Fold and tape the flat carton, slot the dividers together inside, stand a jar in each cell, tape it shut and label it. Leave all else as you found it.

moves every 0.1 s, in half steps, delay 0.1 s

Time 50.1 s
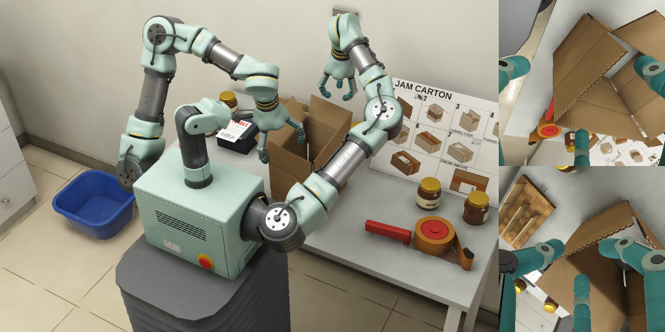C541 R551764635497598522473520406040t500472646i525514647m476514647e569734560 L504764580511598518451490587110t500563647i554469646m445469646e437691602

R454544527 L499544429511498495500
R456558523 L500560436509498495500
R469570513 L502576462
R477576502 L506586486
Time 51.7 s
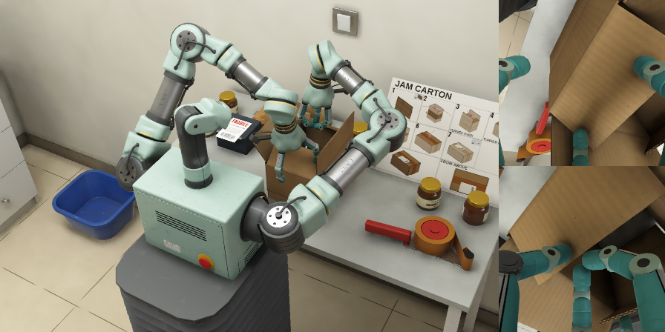C541 R532785622490599502473499404006t500482643i507504639m493503639e572746562 L515787585510598517451490587109t500563647i554469646m447467646e453701607

R489564494466498499500t500488505 L504560513479500512500
R494564503468498498500t500490504 L501560507480500514500
R498548504476498498500 L498546504
Rt500493502
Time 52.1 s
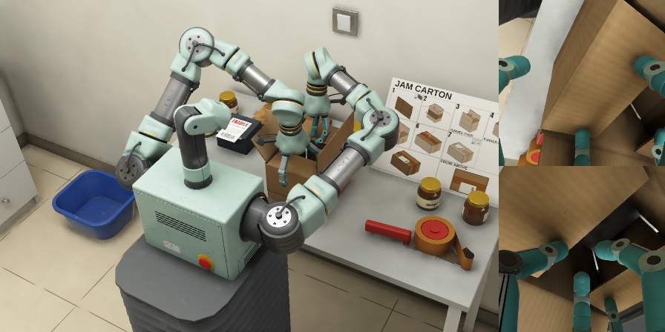C541 R531794619490598484473482405033t500475646i521512646m478513647e569748567 L517796588505600507452497588110t500563647i554469646m444469647e457709614

R497510500
Lm502500500
L496500496499500501500
Lt500499500m503499500
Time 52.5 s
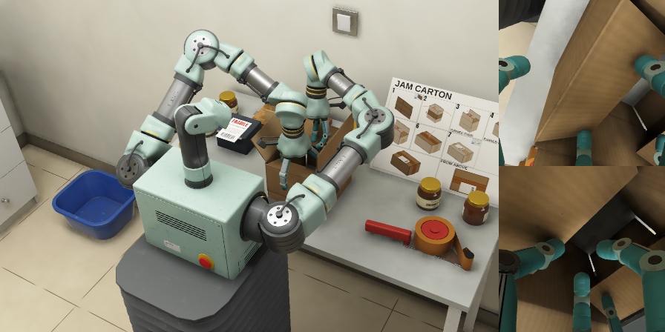C541 R531798619490597478474476407037t500472648i522513646m478513647e567749569 L517799588502600504452498588111t500564647i554469646m443471647e458712616

Rt500498500
R499492501t500494500i504502500m496502500 L494494497t500503500i504498500m499496500
R500456503t500485499i511507500m489506500 L494464494t500514500i511493500m491491500
R501412504t500473499i518511501m482510500 L492430491i513493500m487488499
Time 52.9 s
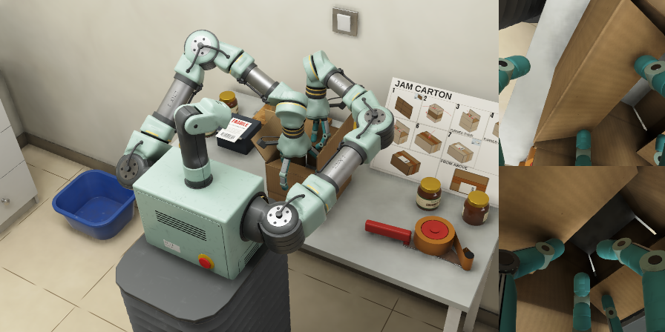C541 R531798619490597478474476407038t500471647i523513646m477513647e567749570 L517799588502600504452498587112t500564647i555468646m443470647e458712616

R503374506t500464497i522513500m478513500e462416501 L492400489t500514499m487489499
R504358504t500465496i520511500m481511500 L489386488t500509498m491493498
R509364497501502501500t500485498 L489386494t500503500
R522382485501508504500t500503501 L490394507500498500500t500498501m499499500
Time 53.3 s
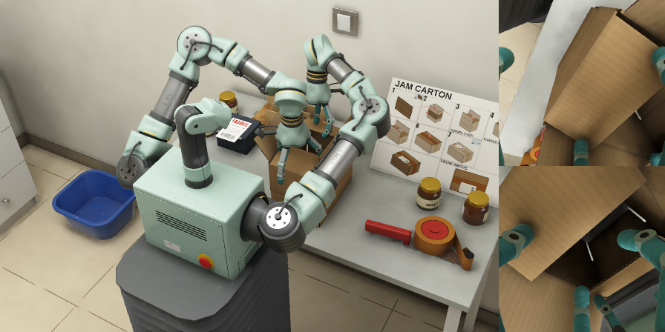C541 R531783620490597478474476407094t500436645i544525647m456525647e563738569 L516787587502600503452498588142t500581646i568461646m429458646e454707613

R542418460508528514500t500512503 L491414528500486500500t500496501m503502501
R565452435514548526500 L490434551499474501500m505504501
R585484410516566534500 L490458576497462500500
R598504395519574540500 L491474595496456501500
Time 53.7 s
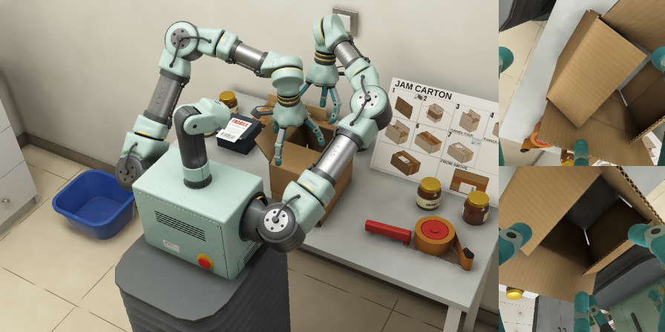C541 R536768616483597482465477409100t500440646i550529647m450529647e565730562 L514773590502600503447498585142t500579647i568461646m430459646e448701611

R603512388519578540500 L489486607496454501500
R601516386520578539500 L488490614496452501500
R597516385519578540500 L485492620499452501500
R591520390519574537500m503503500 L483498616499452501500
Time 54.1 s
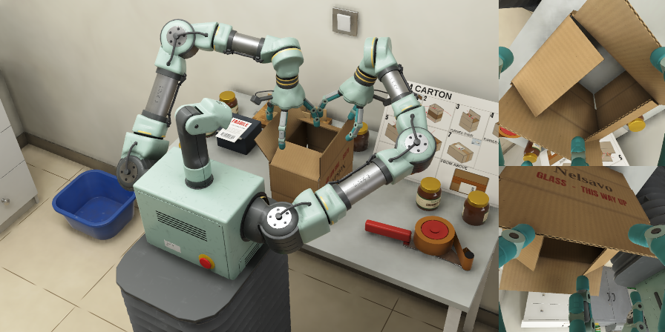C541 R552769601460591504437475427101t500442647i550529647m447526647e587747537 L514770605500600501429500571140t500578646i568461646m434459647e444702615

R562528421514554529500e537592365 L487528582499466501500
R531536457 L492560547500480500500
R502542487 L495584518
R489546503 L496592507
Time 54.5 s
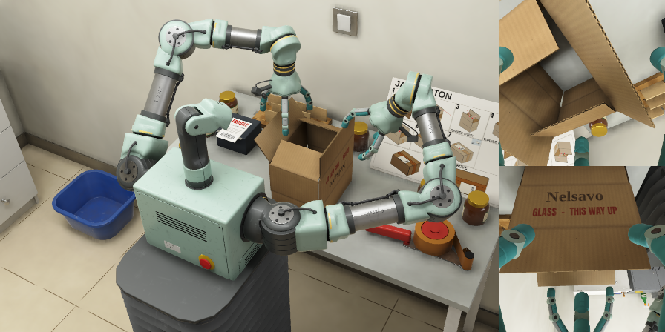C541 R563773588450582527421469448100t500441647i550529647m450529647e595763513 L512772620500600500416500554140t500578646i568461646m432461646e441706620

R486546508500502500500 L496586501
R486548505 L496578498
R486546505 L497572497
R481546507 L497568497t500496500i495502500m505503500
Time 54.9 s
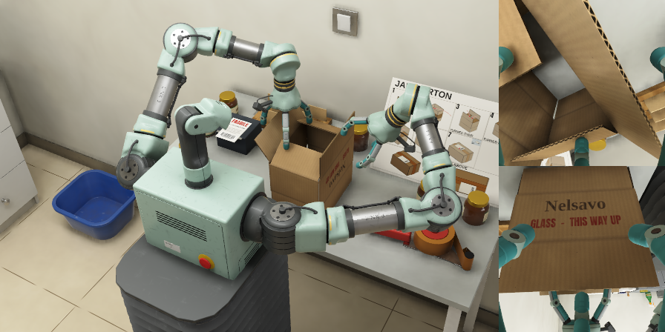C541 R562780589450582528420468449100t500442647i550529647m450529647e596768512 L512786621500600500415500553141t500578646i568461646m432461646e443711625

R467534518 L499552499t500495500
R453522529 Li495503500m505503500
R441514537 Lt500497500i495502501m504503501
R437514538 Lt500493502i485508504m514508504
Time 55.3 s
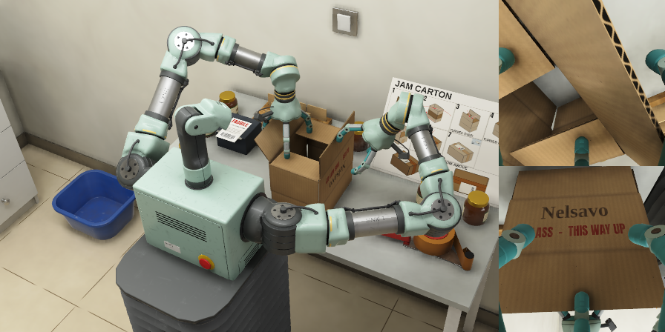C541 R558787591450582528420468449100t500442647i550529647m451529647e596771513 L512795621500600500415501553135t500574647i567463645m434462645e444715628

R436526537m497501500 L499504499t500496502i489505503m511505503
R440538536m494502500 L500504497
R447550531m493503500 Li496502501
R456556526m493503500 L502508496
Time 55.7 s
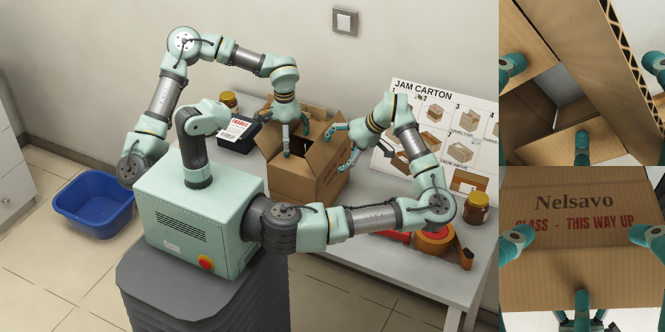C541 R549789596449581529420468449097t500442647i550529647m454527646e595774519 L512795621501600500415500553119t500571648i557467648m443467648e444715628

R464560520m492503500
R473558515m491503501 L500502494
R481544510 L495472489499504501500
L486440477499510501500
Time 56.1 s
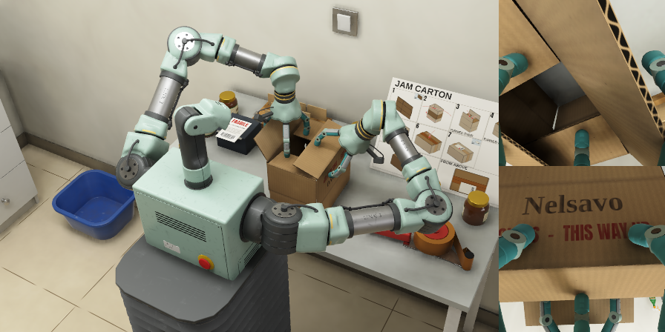C541 R544798599449581529420468449102t500442647i550529647m447530646e594779522 L512795621500600500415500553119t500571648i557467648m443467648e445715628

R493512501m500500501 L473428446497524503500t500495500i494504500m506503500
Rm502498501 L461434413496540501500t500493500i494503500m507504500
Rm504497501 L462448400496548501500t500493500i493504500m507504500
Rm506496501 L476456406496550501500t500499498i502499498m498499498
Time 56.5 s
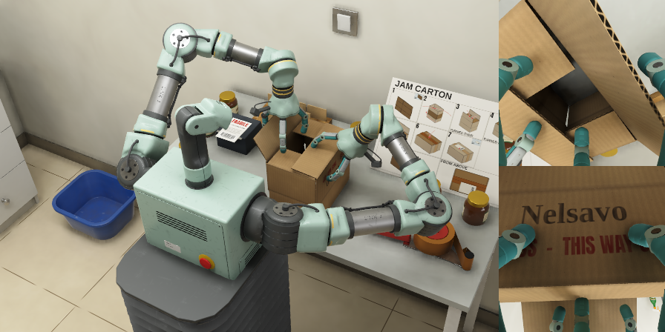C541 R543801600449581529420468449105t500442647i550529647m443533646e594781523 L510786614499600499421500561108t500566648i552470648m448470648e442710625

Rm507496501 L502460424496548501500t500499498i500500498m500500498
Rm508495501 L524462435497548500500t500498499i498501499m503502499
Rm509495501 L541476444497542500500t500484501i481511499m519511499
Rm509495501 L549494450500534500500t500470499i465520493m535520493
